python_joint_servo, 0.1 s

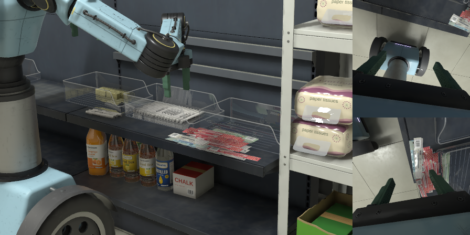R joints 28 54 -35 110 59 -98 127, 396 -334 189, 3 -1 -100, 100 0 3, 80. L joints 88 6 -83 112 91 -97 107, 288 -50 355, 0 0 -100, 0 -100 0, 110. Torso joints 34. Camera -956 -1504 678, 72 62 -31, 65 -76 -3
right.servo_j([0.491, 0.943, -0.611, 1.918, 1.023, -1.706, 2.208])
right.gripper.move(0.080)
left.servo_j([1.542, 0.099, -1.450, 1.960, 1.589, -1.691, 1.861])
left.gripper.move(0.110)
torso.move(0.034)

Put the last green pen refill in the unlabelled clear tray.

finish()
